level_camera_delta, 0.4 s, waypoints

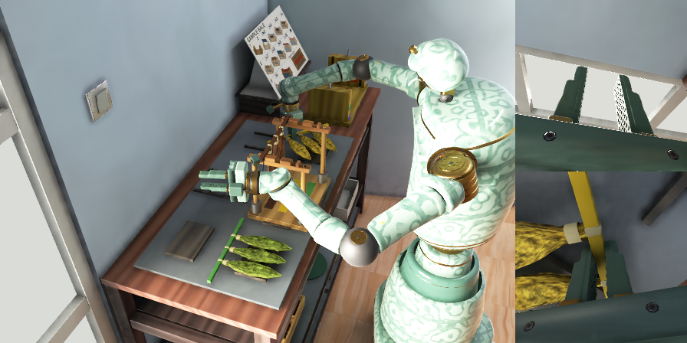R 89 1108 1690, 4 100 -9, -43 10 90, 10. L -187 845 1080, -99 0 13, 0 100 -1, 30. Base. Camera 1156, -3 60 80, 100 5 0

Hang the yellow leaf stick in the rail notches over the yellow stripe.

R497357473516478520490 L501500500 B500500500
